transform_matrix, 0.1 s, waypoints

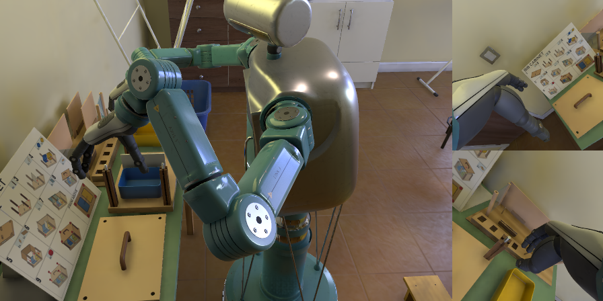R 577 -281 909, -6 1 -100, 100 -1 -6, 26, tips 15 27 125, 24 68 125, 6 67 125. L 449 347 1139, 0 0 -100, -100 0 0, 96, tips 15 12 123, 21 -106 124, 4 -106 125. Base. Camera 246 951 1597, -2 -82 -57, -100 3 -1
right matrix: 0.007 0.998 -0.057 0.577 1.000 -0.007 0.007 -0.281 0.006 -0.057 -0.998 0.909; gripper: 0.026; thumb: 0.015 0.027 0.125; index: 0.024 0.068 0.125; middle: 0.006 0.067 0.125
left matrix: 0.000 -1.000 0.001 0.449 -1.000 0.000 -0.003 0.347 0.003 -0.001 -1.000 1.139; gripper: 0.096; thumb: 0.015 0.012 0.123; index: 0.021 -0.106 0.124; middle: 0.004 -0.106 0.125
base: 0.000 0.000 0.000

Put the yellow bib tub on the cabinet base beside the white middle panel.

right matrix: -0.011 0.996 -0.094 0.580 1.000 0.012 0.009 -0.325 0.011 -0.093 -0.996 0.873; thumb: 0.016 0.027 0.125; index: 0.024 0.067 0.125
left matrix: 0.000 -1.000 0.000 0.449 -1.000 0.000 0.000 0.347 0.000 0.000 -1.000 1.140
